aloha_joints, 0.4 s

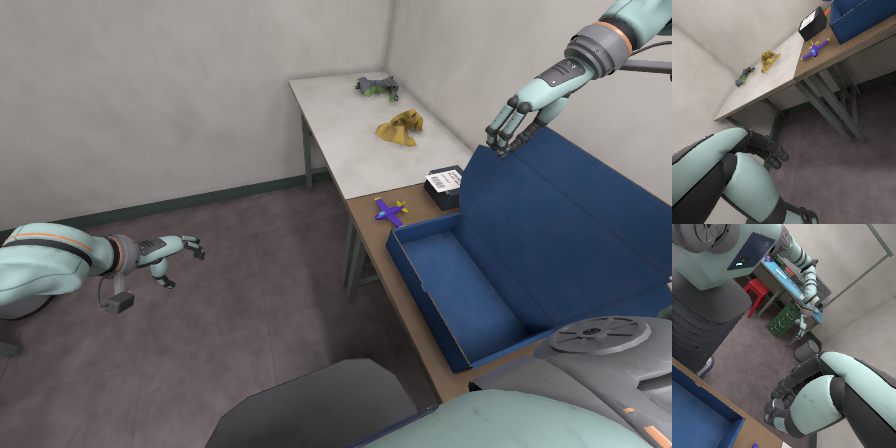R joints 24 130 -21 102 -44 93 67, 342 -391 1166, 0 -1 -100, 14 99 -1, 8, tips 13 29 104, 18 50 105, 4 49 105. L joints 68 76 -74 126 76 -50 44, 430 168 932, 0 1 -100, -70 71 1, 58, tips 12 -4 104, 18 -75 106, 3 -75 106. Torso joints 258. Base. Head -19 46. Camera 124 -27 1378, 57 -23 -79, -33 -94 4
[1.192, 1.331, -1.285, 2.207, 1.323, -0.875, 0.764, 0.73, 0.012, -0.004, 0.104, 0.018, -0.075, 0.106, 0.003, -0.075, 0.106, 0.424, 2.263, -0.372, 1.775, -0.763, 1.627, 1.170, 0.10, 0.013, 0.029, 0.104, 0.018, 0.050, 0.105, 0.004, 0.049, 0.105, 0.258, 0.000, 0.000, 0.000, -0.335, 0.805]

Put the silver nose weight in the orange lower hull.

[1.192, 1.331, -1.284, 2.209, 1.322, -0.874, 0.764, 0.72, 0.013, -0.003, 0.104, 0.018, -0.075, 0.106, 0.004, -0.075, 0.106, 0.391, 2.231, -0.324, 1.851, -0.735, 1.495, 1.277, 0.00, 0.015, 0.043, 0.099, 0.017, 0.040, 0.101, 0.003, 0.045, 0.103, 0.258, 0.000, 0.000, 0.000, -0.335, 0.805]
